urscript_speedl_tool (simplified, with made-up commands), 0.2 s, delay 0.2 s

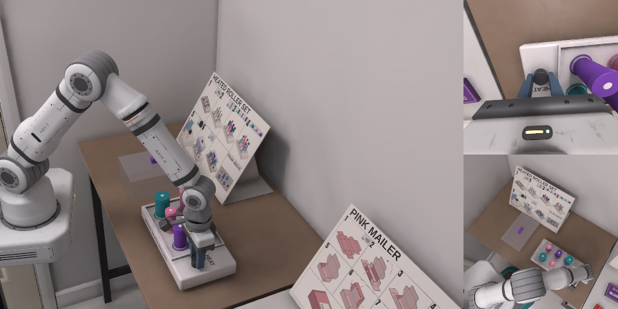R -38 1021 1017, 0 100 0, -44 0 90, 31. Base. Camera 1085, 3 56 83, 100 -5 0

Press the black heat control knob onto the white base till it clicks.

speedl(in_tool([0.000, 0.000, 0.002, 0.00, -0.02, 0.00]), a=5)
rq_move(156)
set_base([0.000, 0.000, 0.00])
